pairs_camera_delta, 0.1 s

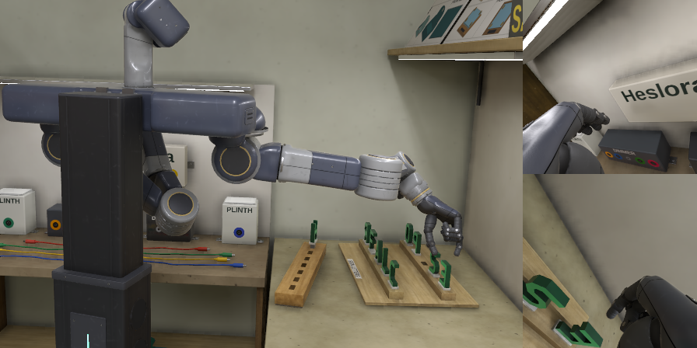R 460 191 1508, -2 96 -28, 100 3 2, 24, tips 15 19 124, 15 74 126, 7 43 74, -10 40 66, -21 39 60. L -380 -57 1726, -11 83 55, 56 51 -65, 96, tips 15 12 123, 21 -106 124, 4 -106 125, -13 -107 122, -28 -104 102. Base. Camera 1462, 3 -98 -19

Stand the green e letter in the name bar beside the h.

R: position x=+0 y=+15 z=-1 rotation rx=+0.1 ry=+0.0 rz=+0.0 grip=-10 thumb thumb_x=+0 thumb_y=+10 thumb_z=+0 index index_x=+0 index_y=-6 index_z=+0 middle middle_x=+0 middle_y=+0 middle_z=-1 ring ring_x=+0 ring_y=+0 ring_z=+0 little little_x=+0 little_y=+0 little_z=-1 | L: position x=+0 y=+0 z=+0 | base forward=+0 left=+0 turn_left=+0.0
